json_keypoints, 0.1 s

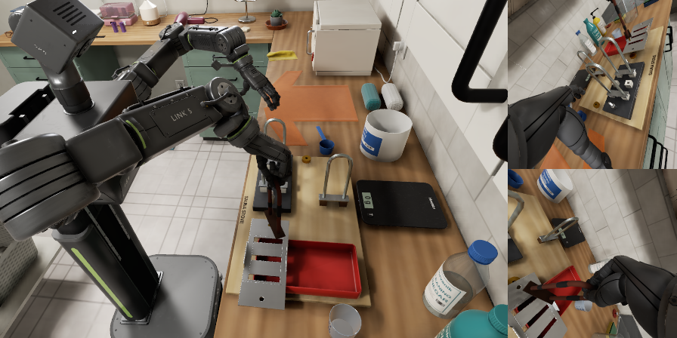R 505 -152 1157, 5 -31 -95, 99 15 0, 0, tips 13 35 104, 20 41 105, 5 40 105, -9 35 48, -18 34 44. L 441 259 1095, 0 0 -100, -78 62 0, 81, tips 13 31 89, 18 -110 90, 3 -111 90, -11 -111 88, -25 -103 72. Base. Camera 511 -586 1601, -8 73 -68, 100 6 -6
{"right": {"points": [499.3, -114.6, 1271.1, 495.0, -153.3, 1157.1, 514.8, -150.3, 1157.1], "thumb": [12.7, 34.6, 104.1], "index": [20.4, 40.8, 105.2], "middle": [5.4, 40.5, 104.7], "ring": [-8.8, 35.3, 48.4], "little": [-18.1, 34.1, 44.1]}, "left": {"points": [441.0, 259.1, 1214.6, 401.9, 290.3, 1094.5, 480.6, 227.8, 1094.7], "thumb": [12.8, 31.1, 88.9], "index": [17.6, -110.1, 90.0], "middle": [3.2, -110.6, 90.5], "ring": [-10.9, -110.7, 87.7], "little": [-25.4, -103.5, 71.9]}, "base": [0.0, 0.0, 0.000]}

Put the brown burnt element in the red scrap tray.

{"right": {"points": [532.6, -137.9, 1268.1, 522.8, -177.8, 1154.9, 542.7, -178.7, 1155.2], "thumb": [13.5, 41.3, 102.2], "index": [18.9, 36.8, 103.8], "middle": [5.0, 37.5, 103.1], "ring": [-9.0, 35.5, 48.1], "little": [-17.3, 34.0, 44.7]}, "left": {"points": [440.9, 259.1, 1214.4, 401.7, 290.3, 1094.3, 480.4, 227.7, 1094.5], "thumb": [12.4, 31.1, 88.3], "ring": [-10.9, -110.8, 87.6], "little": [-26.2, -105.2, 69.3]}, "base": [0.1, -0.2, 0.000]}
